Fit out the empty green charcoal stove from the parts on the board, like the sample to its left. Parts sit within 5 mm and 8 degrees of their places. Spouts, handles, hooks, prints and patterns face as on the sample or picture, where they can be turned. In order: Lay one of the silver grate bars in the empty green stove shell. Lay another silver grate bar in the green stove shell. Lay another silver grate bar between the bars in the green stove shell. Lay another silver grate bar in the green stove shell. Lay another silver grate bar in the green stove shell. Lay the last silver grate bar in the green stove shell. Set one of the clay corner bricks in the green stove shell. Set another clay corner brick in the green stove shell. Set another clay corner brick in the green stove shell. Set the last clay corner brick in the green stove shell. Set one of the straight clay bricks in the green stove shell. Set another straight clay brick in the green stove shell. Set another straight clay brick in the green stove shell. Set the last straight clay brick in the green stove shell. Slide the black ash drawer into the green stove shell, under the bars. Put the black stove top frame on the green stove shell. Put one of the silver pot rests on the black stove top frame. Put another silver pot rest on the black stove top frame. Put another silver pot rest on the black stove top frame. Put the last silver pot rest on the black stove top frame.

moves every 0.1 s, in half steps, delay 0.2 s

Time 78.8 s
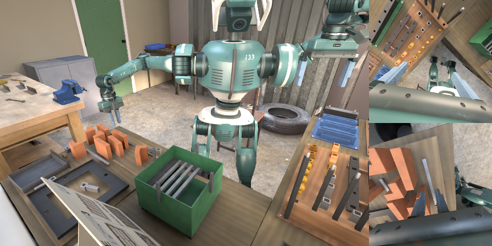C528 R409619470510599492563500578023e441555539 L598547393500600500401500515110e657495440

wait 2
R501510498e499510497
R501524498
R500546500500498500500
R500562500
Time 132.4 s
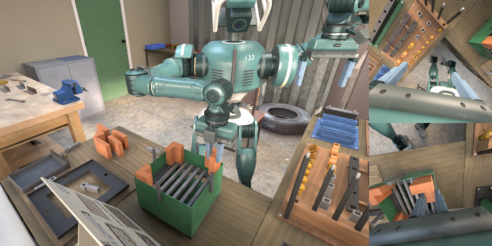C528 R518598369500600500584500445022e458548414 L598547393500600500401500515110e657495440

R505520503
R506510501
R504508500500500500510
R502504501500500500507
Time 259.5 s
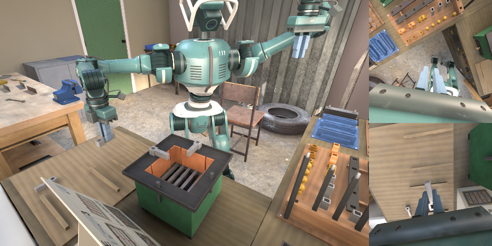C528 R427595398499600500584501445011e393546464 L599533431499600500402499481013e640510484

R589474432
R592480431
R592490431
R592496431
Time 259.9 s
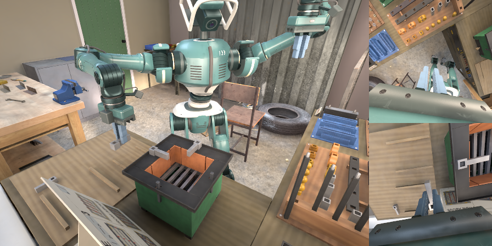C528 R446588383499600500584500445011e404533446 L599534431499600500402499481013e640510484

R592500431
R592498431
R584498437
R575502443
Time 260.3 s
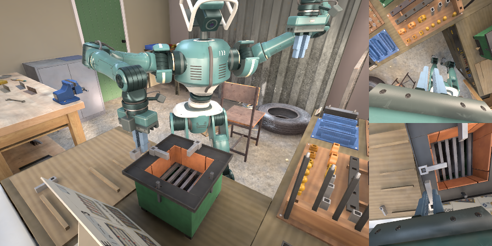C528 R463587371499600500584500445011e421529429 L599533431499600500402499481013e640510484

R554510458
R536518473
R515516487
R504510495
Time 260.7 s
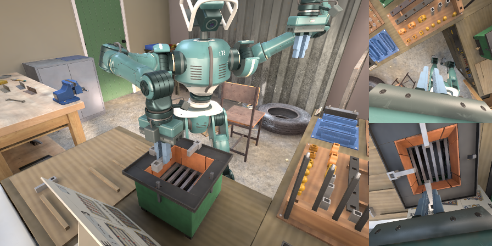C528 R481588357500600500584500445011e439530419 L599534431499600500402499481013e640510484

R498504499
hold
hold
hold
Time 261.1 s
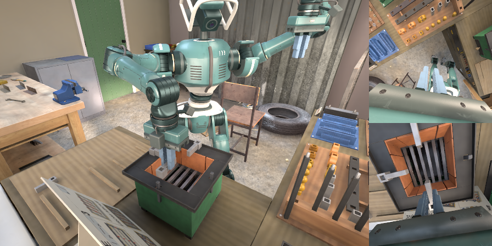C528 R483591355500600499584500445011e441531418 L599533431499600500402499481013e640510484

hold
R493502492500502500500
R488506483
R488510483
R493510488
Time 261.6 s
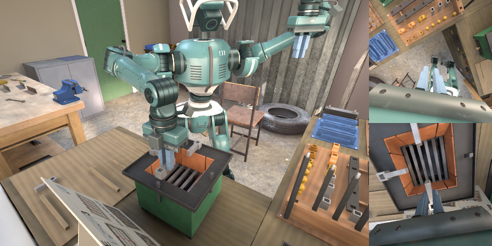C528 R482591354500600499583500445011e441532418 L599533431499600500402499481013e640510484

R495510493
R499512497
R500518500
R500522500
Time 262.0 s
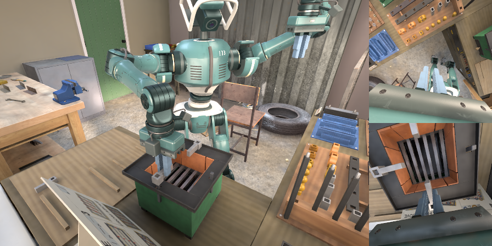C528 R481594352500600499583500445011e443534417 L599533431499600500402499481013e640510484

R500518500
R500512500500500500510
R500506500500500500507
hold
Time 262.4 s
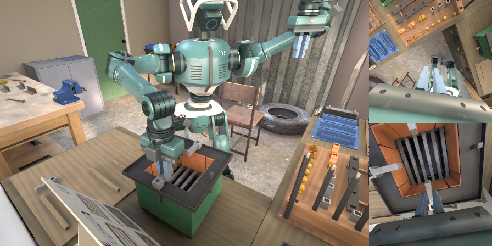C528 R481598352500600499583500445011e443535416 L599533431499600500402499481013e640510484

R500500500
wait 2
R500486500
R497470501
R485456504
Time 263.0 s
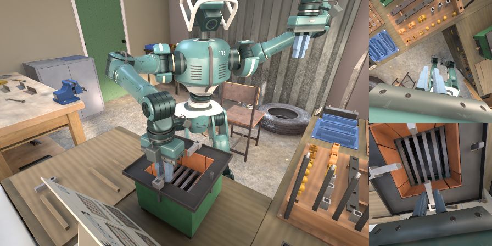C528 R481598352500600499583500445018e443536416 L599533431499600500402499481013e640510484

R467454508497500501507e472470517
R438470517496500503500
R413488524496502505500
R397500528494502504500
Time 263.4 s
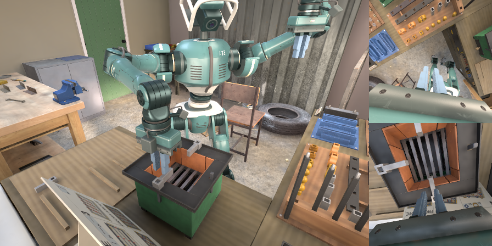C528 R479591352500600499583500445019e440532418 L599534431499600500402499481013e640510484

R393500528494500504500
R395500529493500505500
R395500529493502505500
R395506529494502504500
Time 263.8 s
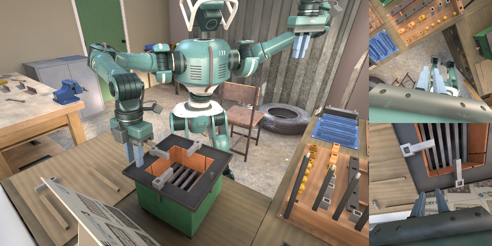C528 R457589358497600494583499444025e423530427 L599533431499600500402499481013e640510484

R395514529496500505500
R397522528495500506500e449516555
R400532527495502506500
R402540528494502504500
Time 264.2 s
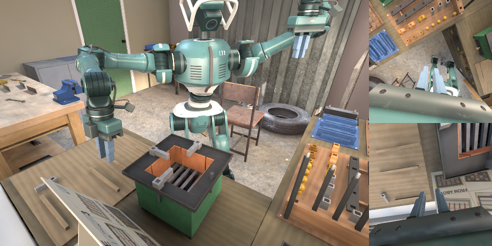C528 R435590364493599489583499444025e409534439 L599533431499600500402499481013e640510484

R402546528494502504500
R403546526495500506500
R405546527495500506500
R403546526494502504500
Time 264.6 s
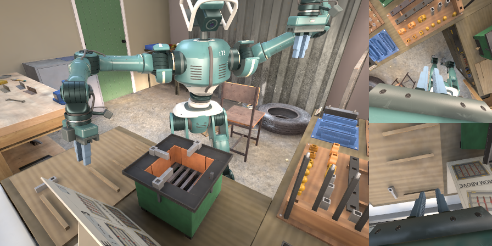C528 R416597369490598486582500443025e399539451 L599534431499600500402499481013e640510484

R403546526494502504500
R403544526493502505500
R405544527493500505500
R405546527494500504500
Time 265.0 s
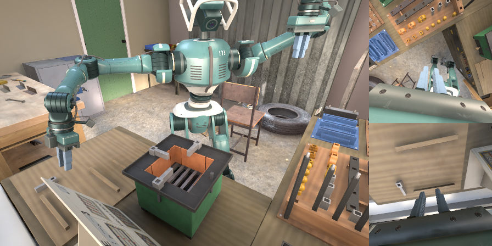C528 R393608376487597481581500442025e394546460 L599533431499600500402499481013e640510484

R407546526496502505500
R418544522496502505500
R430544519496500505500
R454540513496500503500
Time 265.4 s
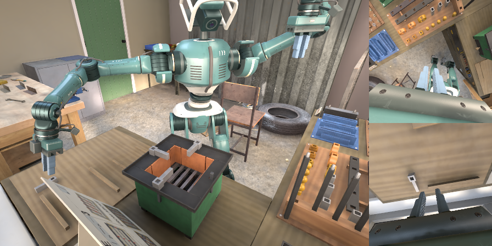C528 R373618381484596477581500441025e392549467 L599533431499600500402499481013e640510484

R475536506
R491524500
R497514501
R500506500
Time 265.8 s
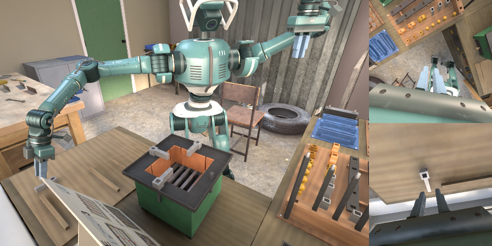C528 R363626384482595475581500441025e392550466 L599533431499600500402499481013e640510484

hold
hold
hold
hold
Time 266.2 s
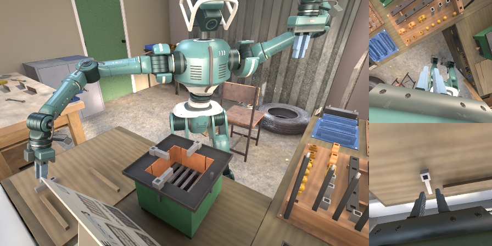C528 R362629384482595475581500441025e392550466 L599533431499600500402499481013e640510484

R499512502
R497526505
R497536505499502502500
R499536502
R500528500500500500500
R500516500
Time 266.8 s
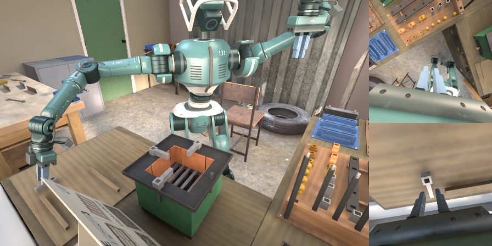C528 R361633385481595475581500441025e392551464 L599533431499600500402499481013e640510484

hold
R500502500
R500500500500500500475
hold
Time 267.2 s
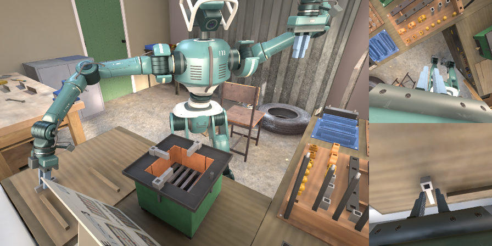C528 R362637385481595475581501441025e393551462 L599533431499600500402499481013e640510484

hold
hold
R500500500
hold
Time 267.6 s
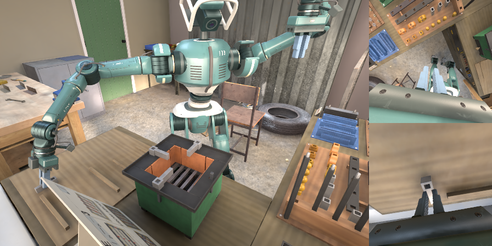C528 R362637385481595475581501441012e393551462 L599533431499600500402499481013e640510484

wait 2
R500484500
R500466500
R503438499
R510422498500504500500
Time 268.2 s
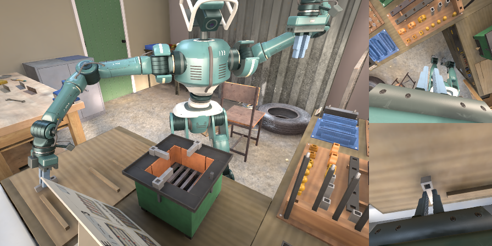C528 R361635385481595475581501441011e393551463 L599534431499600500402499481013e640510484

R532434493500510500500
R552460490500516500500
R557484488500518500500
R549494491500516500500
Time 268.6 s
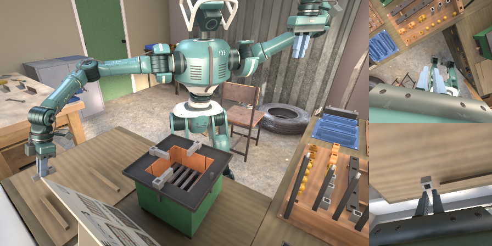C528 R366622384480595476578500437011e391550469 L599533431499600500402499481013e640510484

R534500494500510500500
R519500498500506500500
hold
hold
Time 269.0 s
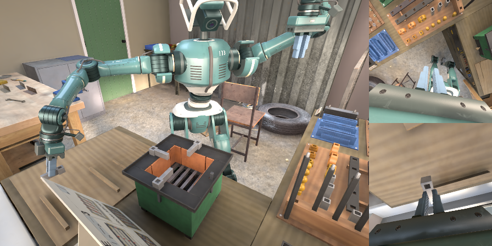C528 R375621382477595478571501430011e392550468 L599533431499600500402499481013e640510484

hold
B503502500
B510508499
B517514499
R504498497500500500500 B519516499
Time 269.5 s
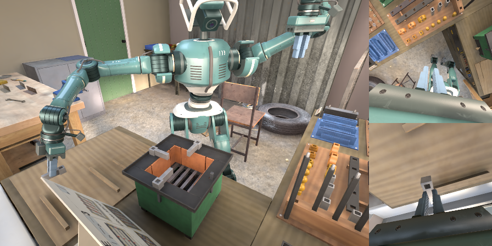C528 R375621382477595478571500429011e392550467 L599533431499600500402499481013e641510484

B513510499
hold
hold
hold
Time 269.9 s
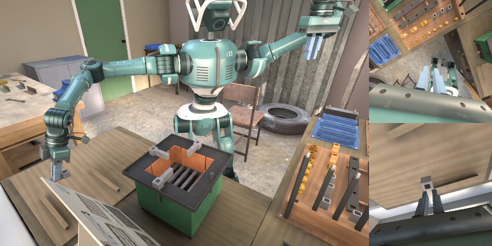C528 R382621377477595478570501429011e398550462 L606534425499600501402499481013e647510478

hold
hold
hold
R502498501
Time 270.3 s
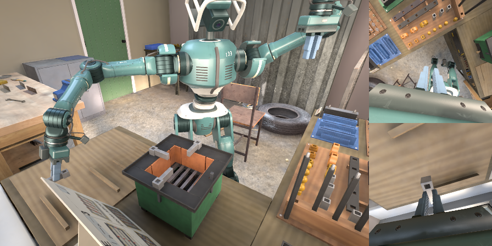C528 R381621377477595478570500429011e398550462 L605533425499600500402499481013e647510478

R512492499500504500500
R527482495500508500500
R549466491500516500500
R571452488500524500500
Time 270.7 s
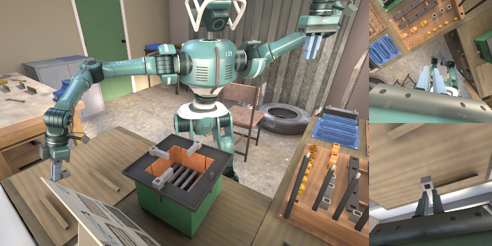C528 R382621377477595478569500428011e398550462 L605533425499600500402499481013e647510478

R583444485500528500500
R589442486500528500500
R592442485500530500500
R592442485500530500500
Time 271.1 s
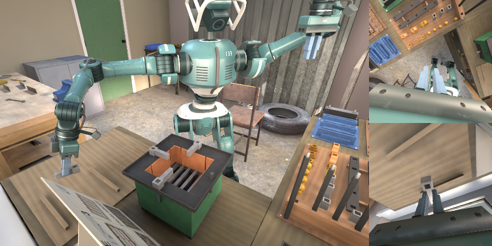C528 R393613375475595481560500420011e399548459 L605533425499600500402499481013e647510478

R592442485501530498500
R592442485501530498500e532468444
R592444485500530500500e537464442
R592448485500532500500e545462440
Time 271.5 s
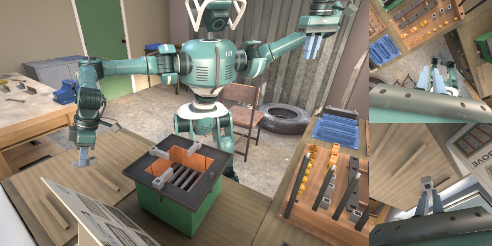C528 R415599372471595488539500408011e404544449 L605533425499600500402499481013e647510478

R599460484500532500500
R602470483500534500500
R606482483500534500500
R608492484498536499500
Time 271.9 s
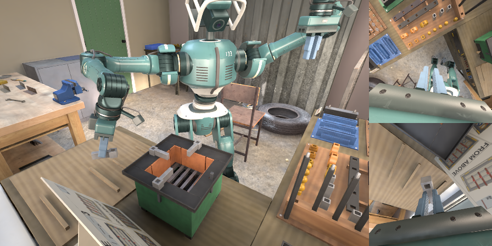C528 R432589369469595494520500402011e413537436 L605534425499600500402499481013e647511478

R611498483498536499500
R608500484500534500500
R609500482501534498500
R608500484498536499500
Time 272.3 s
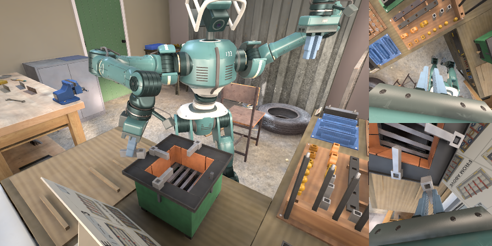C528 R458586365468595502491499400011e428534422 L605533425499600500402499481013e647510478

R608500484498536499500
R608498484500534500500e601498467
R598500486500532500500e600496473
R587500487498526499500e591492482
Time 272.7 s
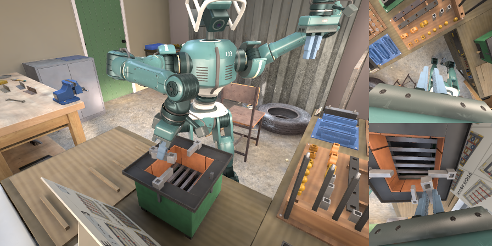C528 R481586361471595510466499406011e447534412 L605533425499600500402499481013e647510478

R563506489498520499500e566500492
R541512493498514499500e546504493
R520514496
R507510499500502500500
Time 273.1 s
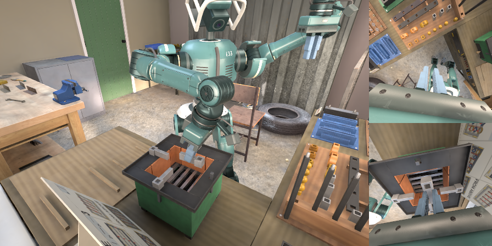C528 R500587359473595515448499415011e466533408 L605534425499600500402499481013e647510478

hold
R500502500
hold
hold
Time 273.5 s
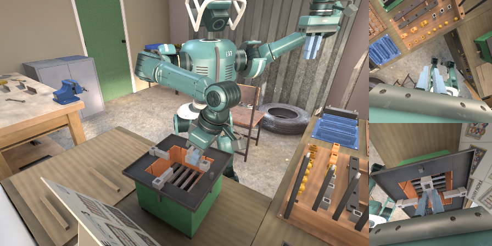C528 R502589358474595516445499416011e469534407 L605534425499600500402499481013e647510478

hold
R509502500
R518506500
R523510498
R523510498
R516510499
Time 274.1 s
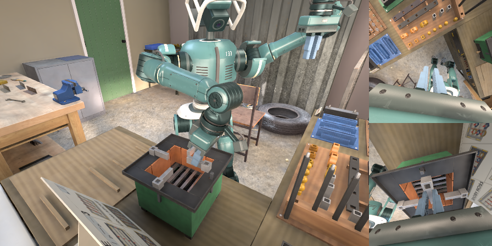C528 R504590358474595516445499416011e471535407 L605533425499600500402499481013e647510478

R509512500
R502512501
R500512500
R498514499
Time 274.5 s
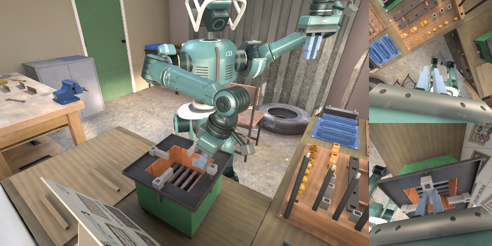C528 R507592358474595516445499416011e474537407 L605534425499600500402499481013e647510478

R500518500
R500516500
R500512500500502500510
R500506500500502500507
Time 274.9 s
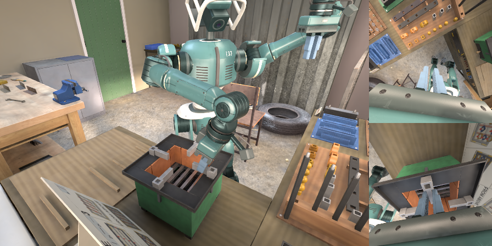C528 R508596358474595516445499416011e474538407 L605533425499600500402499481013e647510478

hold
hold
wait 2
R500486500
R500470500
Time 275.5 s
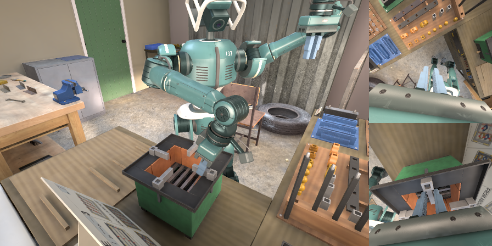C528 R508598358474595517445499417018e474539407 L605533425499600500402499481013e647510478

R499444502
R499424506
R498410521e487440514
R498410535500498500532e480422522
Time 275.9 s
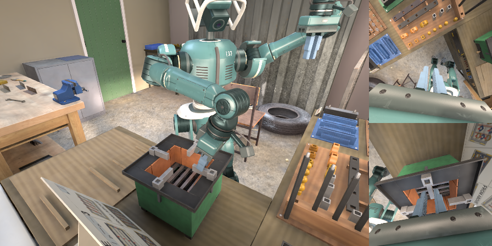C528 R508592358474595517445499417018e474536407 L605534425499600500402499481013e647510478

R497420543e478418527
R498436541500500500500e481430529
R498454532e488446525
R498466523e491466518
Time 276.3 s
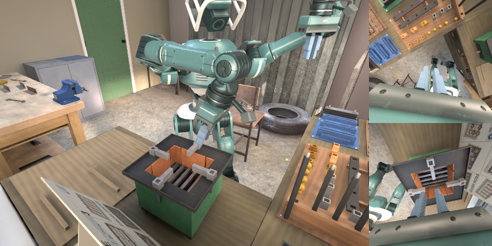C528 R507573364474595516446499416028e471521411 L605533425499600500402499481013e647510478

R499480515e496482509
R498490508
R499496502
R500498500
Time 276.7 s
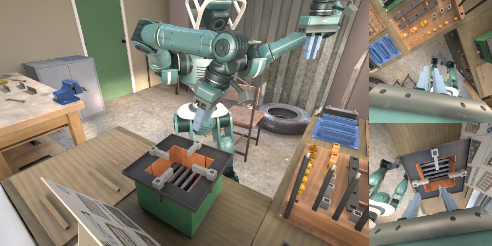C528 R507565370474595515445499416050e469513415 L605534425499600500402499481013e647510478

hold
hold
hold
hold
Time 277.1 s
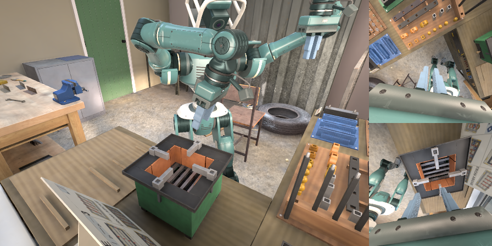C528 R507565370474595516445499416050e468513415 L605533425499600500402499481013e647510478

hold
hold
hold
hold
